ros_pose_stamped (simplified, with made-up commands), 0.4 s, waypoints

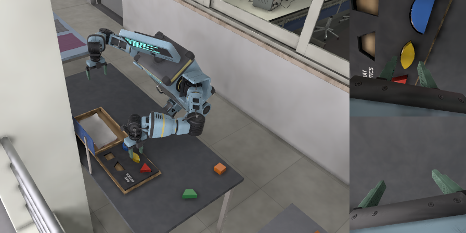R 410 -330 922, 0 1 -100, -100 0 0, 110. L 563 366 865, 0 3 -100, -100 -1 0, 49. Base. Camera 1216 1393 2153, -51 -57 -64, -78 62 6
right_pose: {position: {x: 0.4102, y: -0.3301, z: 0.9221}, orientation: {x: -0.707, y: 0.707, z: 0.002, w: 0.004}}
right_gripper: {position: 0.1098}
left_pose: {position: {x: 0.5626, y: 0.3656, z: 0.8655}, orientation: {x: -0.711, y: 0.703, z: 0.012, w: 0.009}}
left_gripper: {position: 0.0487}
base: {forward: 0.0000, left: 0.0000, turn_left: 0.000}

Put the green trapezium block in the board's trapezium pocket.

right_pose: {position: {x: 0.4100, y: -0.3299, z: 0.9225}, orientation: {x: -0.707, y: 0.707, z: 0.002, w: 0.004}}
right_gripper: {position: 0.1100}
left_pose: {position: {x: 0.5385, y: 0.4534, z: 0.8953}, orientation: {x: -0.782, y: 0.623, z: 0.011, w: 0.008}}
left_gripper: {position: 0.0547}
base: {forward: -0.0002, left: 0.0000, turn_left: 0.000}
